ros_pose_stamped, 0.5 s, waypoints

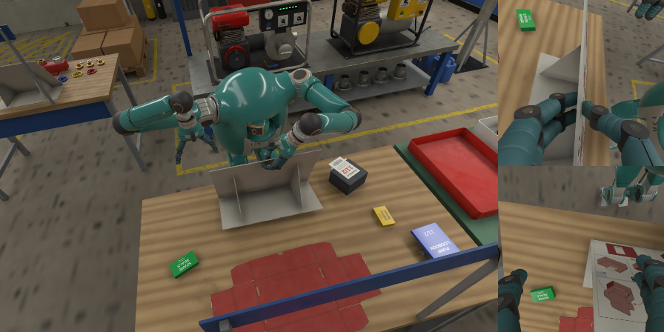R 280 -340 1092, 0 -1 -100, 1 100 -1, 126, tips 0 -75 146, 12 74 147, -12 74 147. L 423 -116 1066, -30 -54 -79, -95 20 23, 0, tips 0 7 145, 12 -8 146, -12 -7 146. Base. Camera 1058 -402 1812, -64 22 -73, 40 91 -8
right_pose: {position: {x: 0.2801, y: -0.3397, z: 1.0916}, orientation: {x: 0.003, y: 1.000, z: -0.007, w: 0.001}}
right_gripper: {position: 0.1261}
right_thumb: {thumb_x: 0.0000, thumb_y: -0.0749, thumb_z: 0.1456}
right_index: {index_x: 0.0115, index_y: 0.0736, index_z: 0.1467}
right_middle: {middle_x: -0.0115, middle_y: 0.0736, middle_z: 0.1467}
left_pose: {position: {x: 0.4227, y: -0.1159, z: 1.0657}, orientation: {x: 0.623, y: -0.711, z: 0.109, w: 0.308}}
left_gripper: {position: 0.0000}
left_thumb: {thumb_x: 0.0000, thumb_y: 0.0071, thumb_z: 0.1445}
left_index: {index_x: 0.0115, index_y: -0.0078, index_z: 0.1459}
left_middle: {middle_x: -0.0115, middle_y: -0.0068, middle_z: 0.1458}
base: {forward: 0.0000, left: 0.0000, turn_left: 0.000}

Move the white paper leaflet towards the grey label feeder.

right_pose: {position: {x: 0.2800, y: -0.3397, z: 1.0916}, orientation: {x: 0.003, y: 1.000, z: -0.007, w: 0.001}}
left_pose: {position: {x: 0.4061, y: -0.0834, z: 1.1226}, orientation: {x: 0.648, y: -0.688, z: 0.119, w: 0.305}}
left_thumb: {thumb_x: 0.0000, thumb_y: -0.0114, thumb_z: 0.1342}
left_index: {index_x: 0.0115, index_y: 0.0074, index_z: 0.1387}
left_middle: {middle_x: -0.0115, middle_y: 0.0069, middle_z: 0.1392}
base: {forward: 0.0001, left: 0.0001, turn_left: 0.000}
